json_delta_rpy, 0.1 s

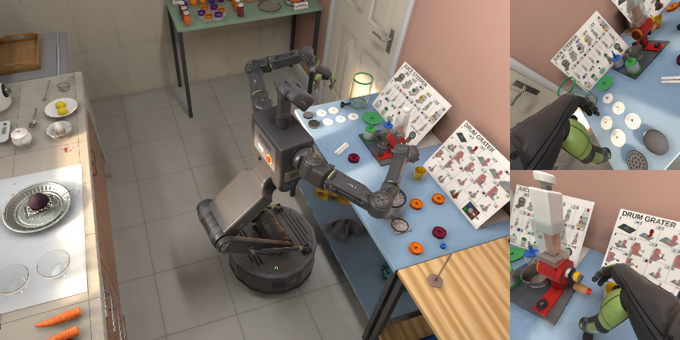R 548 -250 131, 12 44 -89, 99 -12 7, 71, tips 15 4 125, 24 90 126, 6 90 126, -10 40 66, -21 39 60. L 451 310 207, 0 1 -100, -92 39 0, 71, tips 15 -4 125, 23 -90 125, 6 -90 125, -10 -40 66, -21 -39 60. Base. Camera -753 -1244 1569, 32 62 -72, 89 -45 0

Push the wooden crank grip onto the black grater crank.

{"right": {"position": {"x": 15.9, "y": 0.6, "z": -7.0}, "rotation": {"roll": 1.0, "pitch": -0.2, "yaw": -0.7}}, "left": {"position": {"x": 0.3, "y": 0.1, "z": -0.2}}}
